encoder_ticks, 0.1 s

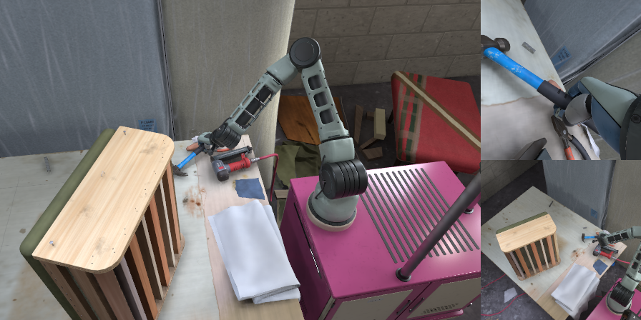R joints -94 -53 -118 129 -130 58 115, 710 -454 27, 6 -16 -99, 60 -78 16, 0, tips 12 37 102, 16 43 104, 3 42 103, -10 45 101, -23 50 91. Camera 826 672 1167, -17 -67 -73, -98 19 5
981,1442,707,3514,568,2703,3359,0,12,37,102,16,43,104,3,42,103,-10,45,101,-23,50,91

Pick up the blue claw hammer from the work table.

955,1454,693,3536,503,2778,3381,0,15,44,100,16,33,100,3,41,102,-10,44,100,-23,49,91
